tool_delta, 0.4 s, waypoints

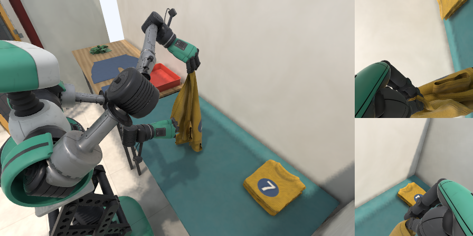R 57 350 718, 26 91 32, 85 -6 -52, 0, tips 13 42 124, 21 49 125, 5 51 126, -12 47 122, -28 49 109. L -36 584 594, 21 50 84, -98 8 20, 0, tips 16 -40 125, 22 -51 126, 6 -49 127, -12 -47 122, -28 -49 109. Base. Camera 1717, -1 66 75, 100 2 0

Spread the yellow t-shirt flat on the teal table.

R505516504507501474500t507536480i497479490m500487493r500501500l500500500 L482519477512514502500t505461479i497522489m499513493r500500500l500499500 B500500500
